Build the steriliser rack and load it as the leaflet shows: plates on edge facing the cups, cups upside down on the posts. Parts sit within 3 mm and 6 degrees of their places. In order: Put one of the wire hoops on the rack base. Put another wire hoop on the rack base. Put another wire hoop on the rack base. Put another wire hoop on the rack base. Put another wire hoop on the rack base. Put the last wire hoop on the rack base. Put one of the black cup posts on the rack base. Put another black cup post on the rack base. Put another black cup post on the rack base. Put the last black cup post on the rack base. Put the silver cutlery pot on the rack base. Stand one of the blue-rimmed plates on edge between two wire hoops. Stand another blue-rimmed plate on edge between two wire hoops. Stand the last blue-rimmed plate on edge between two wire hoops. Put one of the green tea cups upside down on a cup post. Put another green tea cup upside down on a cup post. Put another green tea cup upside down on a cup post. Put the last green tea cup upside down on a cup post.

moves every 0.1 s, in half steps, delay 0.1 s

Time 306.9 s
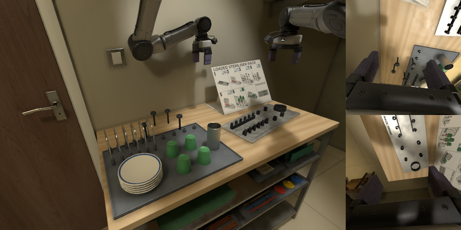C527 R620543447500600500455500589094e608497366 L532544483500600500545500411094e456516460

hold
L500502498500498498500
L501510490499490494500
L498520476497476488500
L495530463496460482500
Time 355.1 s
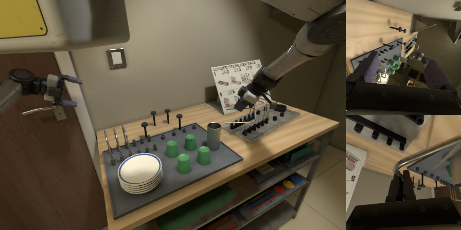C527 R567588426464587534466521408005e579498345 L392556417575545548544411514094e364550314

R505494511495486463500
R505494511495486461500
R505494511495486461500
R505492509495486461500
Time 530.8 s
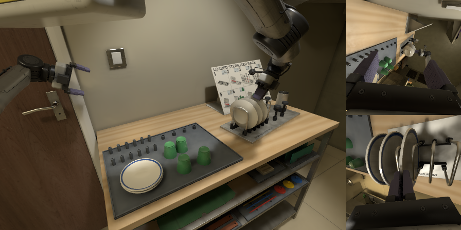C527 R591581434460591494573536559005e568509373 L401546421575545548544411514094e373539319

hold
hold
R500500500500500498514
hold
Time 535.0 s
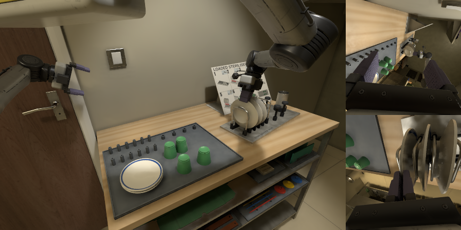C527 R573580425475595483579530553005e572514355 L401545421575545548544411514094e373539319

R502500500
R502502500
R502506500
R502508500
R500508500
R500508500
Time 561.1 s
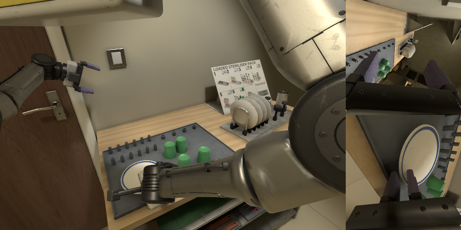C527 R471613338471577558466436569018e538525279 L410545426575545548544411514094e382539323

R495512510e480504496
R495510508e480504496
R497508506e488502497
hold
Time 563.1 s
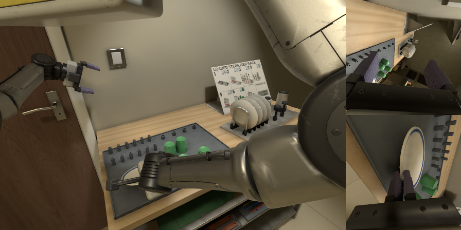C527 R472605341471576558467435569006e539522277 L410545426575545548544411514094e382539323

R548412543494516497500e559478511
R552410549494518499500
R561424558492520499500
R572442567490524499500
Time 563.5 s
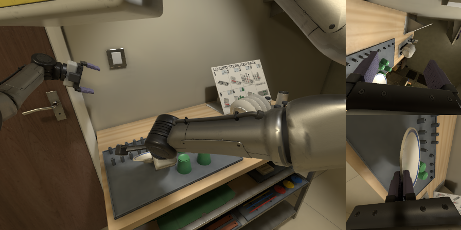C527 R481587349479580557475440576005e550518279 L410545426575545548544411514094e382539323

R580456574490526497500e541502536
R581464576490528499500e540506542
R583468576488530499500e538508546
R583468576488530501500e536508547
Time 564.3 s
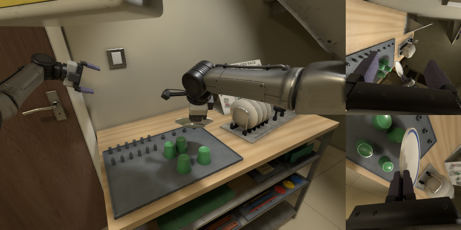C527 R514572379500590544508456590005e566519296 L410545426575545548544411514094e382539323

R578460573482530504500e532506569
R576458573481530506500e531504575
R574454571479530508500
R570454565477528512500
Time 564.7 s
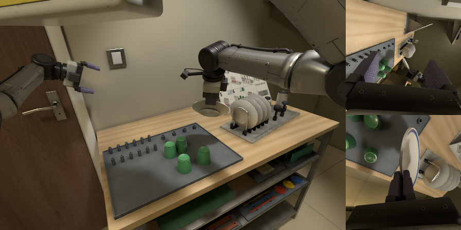C527 R530564394504595531529469591005e573521310 L410545426575545548544411514094e382538323

R561450558475526514500
R555450553475524514500
R546448544472522516500
R539446536470520517500e516494570
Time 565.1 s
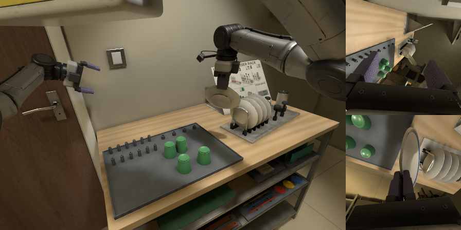C527 R543554406499599512547490587005e576522325 L410545426575545548544411514094e382539323

R530442523470514519500e530472563
R525442512472510520500e543452552
R520450502476506518500e543448536
R512464497481504514500e534456523
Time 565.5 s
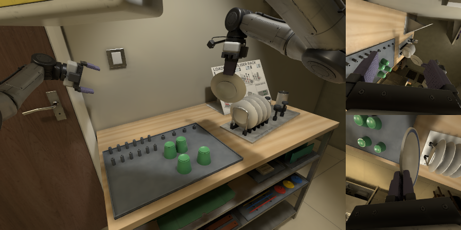C527 R549542410485599492555515582005e582517338 L410545426575545548544411514094e382538323

R504480496e519474512
hold
R500500500500500500500
R500500500
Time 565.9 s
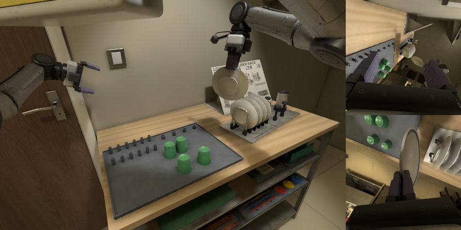C527 R550539410481597486555523580005e586511341 L410545426575545548544411514094e382539323

B501499500
B506493500
B516482500
B526469500
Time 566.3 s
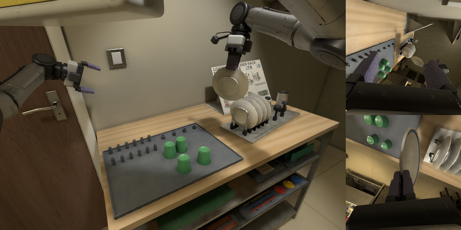C527 R551539410480597486555523580005e587511342 L411545426575545548544411514094e383539324

B533460500
B536458500
B533462500
B525471500
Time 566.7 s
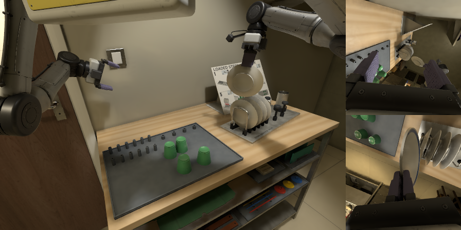C527 R570539420481597486555523580005e604511350 L431545436575545548544411514094e400539332

B514484500
hold
hold
hold
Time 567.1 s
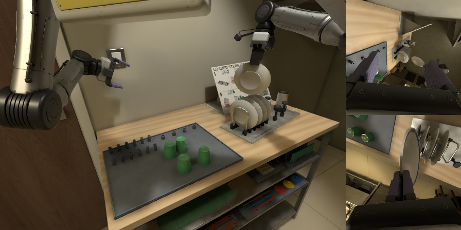C527 R577539423481597486555523580005e614511355 L438545439575545548544411514094e410539337

hold
hold
hold
R502500498
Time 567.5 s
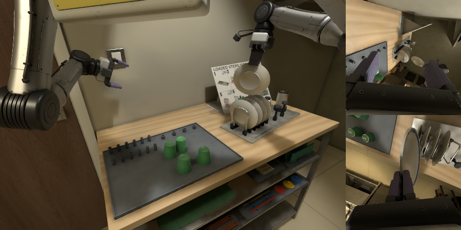C527 R577539423481597486555523580005e613511355 L437545439575545548544411514094e409539336

R519498494498502500500e517476488
R541498486498506502500e533452473
R570498476496510502500e538440459
R587502472494514501500
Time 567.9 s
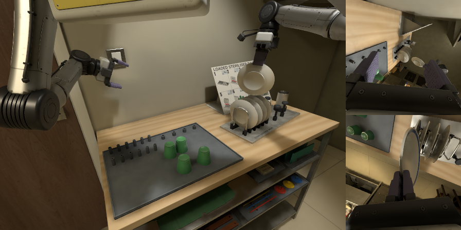C527 R582539421480597485557524578005e617506352 L437545439575545548544411514094e409539336

R596502481492518501500
R594500501492522501500
R579500537490524501500
R556500571490524501500e496512570
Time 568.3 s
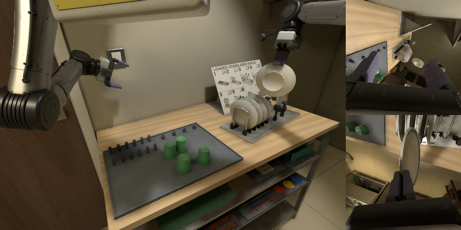C527 R601539419476596483567529568005e622497345 L437545439575545548544411514094e409539337

R519502596492522503500e491512596
R497502600494518501500e485510603
R484518591494514501500e473522594
R483534577496510500500
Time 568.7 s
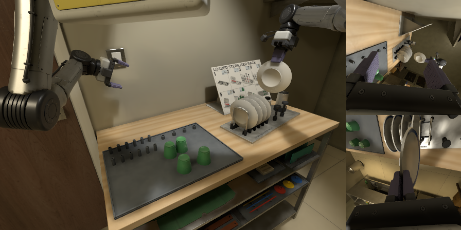C527 R605540437472594480575534556005e620500362 L437545439575545548544411514094e409539336

R488546549498506500500
R494544524
R497530506
R498512500500500500500
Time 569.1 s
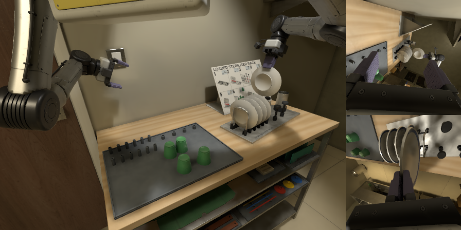C527 R603549446471594480578535552005e614505373 L437545439575545548544411514094e409539336

hold
hold
R502502500496500504500
R504510500493500505500
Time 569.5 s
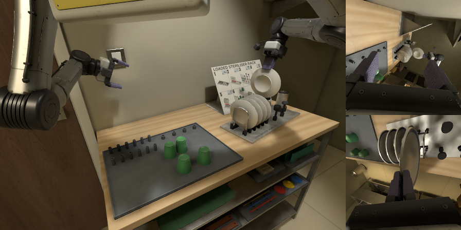C527 R603549446471594480578535552005e614505373 L437545439575545548544411514094e409539336

R506520503
R508530505
R509534507
R509536507
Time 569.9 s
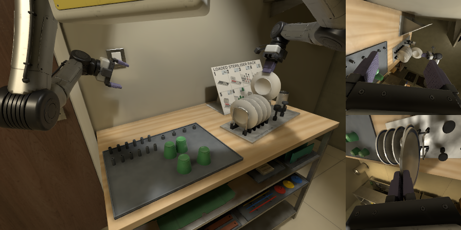C527 R605554446469592477577539551005e613507375 L437545439575545548544411514094e409539336

R508538505
R504544502
R498550500
R496552498
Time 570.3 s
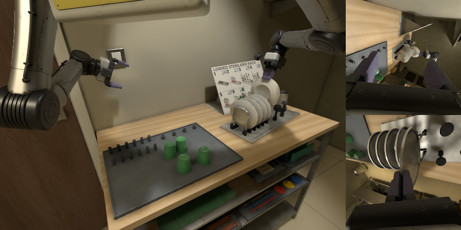C527 R606563447469592478577538551005e610509377 L437545439575545548544411514094e409539336

R494554495500500498500
R494554495
R494552495
R494544495500500498500
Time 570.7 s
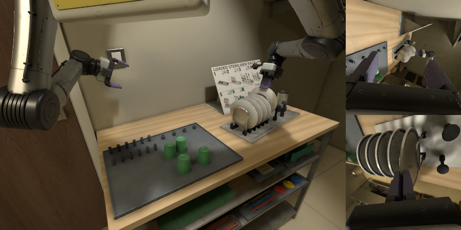C527 R605574446469593478577538551005e607513378 L437545439575545548544411514094e409539336

R496526498
hold
R502498502
hold
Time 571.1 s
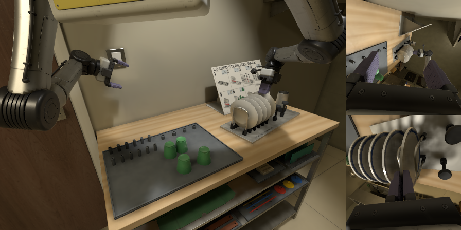C527 R604579446470593478577537552005e605515378 L437545439575545548544411514094e409539336

hold
hold
R502500502
R504502502
R504504502502500500500
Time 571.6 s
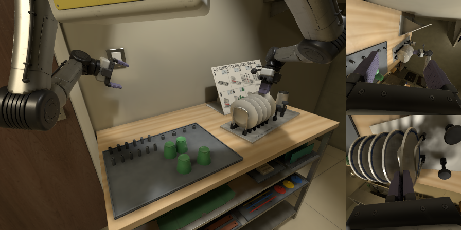C527 R604579446470593478577537552005e605515378 L437545439575545548544411514094e409539336

hold
R502504500
R502506502
R500510502
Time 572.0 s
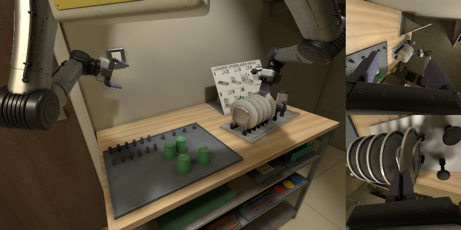C527 R605580446470593478577537552005e605515379 L437545439575545548544411514094e409539336

R500508500
R500500500
hold
R498498500
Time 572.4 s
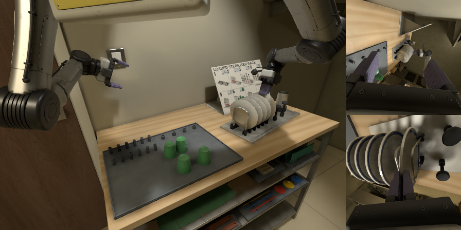C527 R605580446470593478577537552005e604515379 L437545439575545548544411514094e409539336

hold
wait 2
R500500500500500500513
hold
hold
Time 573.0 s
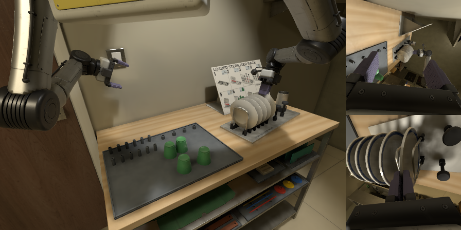C527 R604580446470593478577537552005e605515379 L437545439575545548544411514094e409539336

hold
hold
hold
R500476500
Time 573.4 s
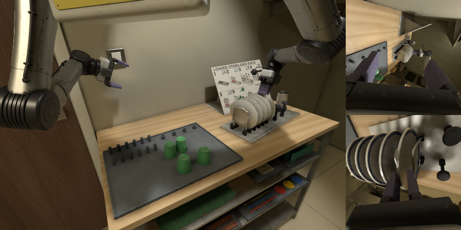C527 R604580446470593479577537552018e604515379 L437545439575545548544411514094e409539336

R494450497500498500540
R469440483504488498540
R437450468506476499540
R410472454508466499540
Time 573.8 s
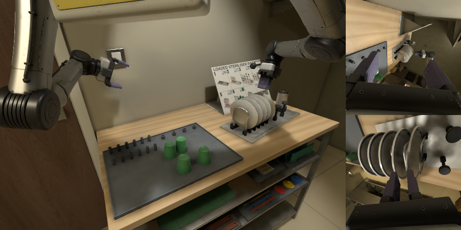C527 R601571444472594479575535557020e607514375 L438545439575545548544411514094e409539336

R398492451510462497540
R394504446510460497539
R392506446510460499500
R394506448510460499500
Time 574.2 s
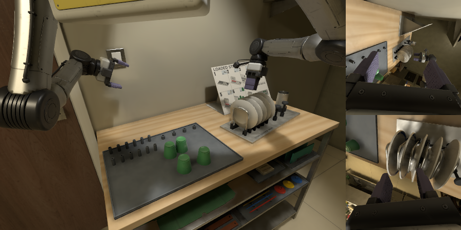C527 R580569434480596479557528577056e609515366 L437545439575545548544411514094e409539337

R394510448510460499500
R394520448510462499500e483522488
R398530451510462499500
R400540453510462497500
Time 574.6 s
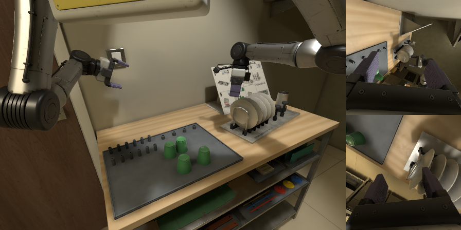C527 R559572424487598482534521592072e606519362 L437545439575545548544411514094e409539336

R402546453510464497500
R402550453510464499500
R404550453510464499500
R404550453510464497500
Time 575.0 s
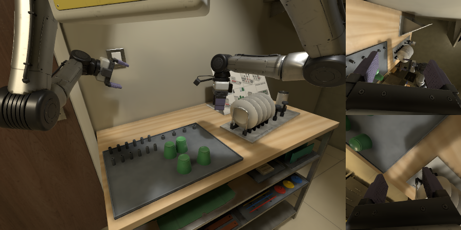C527 R539581414493599487509514599072e598527360 L437545439575545548544411514094e409539336

R404548453510464497500
R404548453510464499500e445536503
R404548455510464499500e443534507
R404548455510464497500e439534507
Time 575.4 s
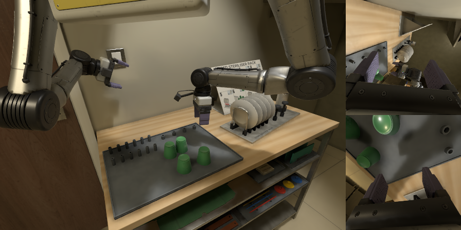C527 R519592404497600493484507598072e588535360 L437545439575545548544411514094e409539336

R406548455510464497500
R421540463508470499500
R442528473506478499500
R469514487
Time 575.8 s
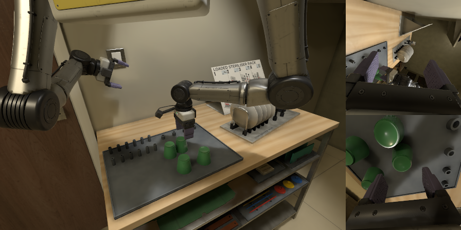C527 R501601396500600499462501592072e575542361 L437545439575545548544411514094e409539336

R488506495
hold
hold
hold
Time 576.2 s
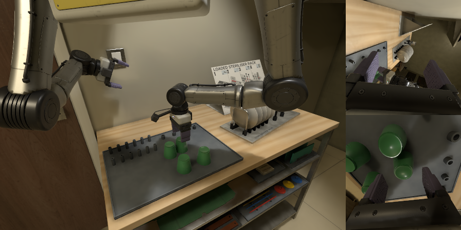C527 R499602395501600500459500591072e572543361 L437545439575545548544411514094e409539336

hold
R500512500500498502500
R500526500
R500538500
R500540500e494502503
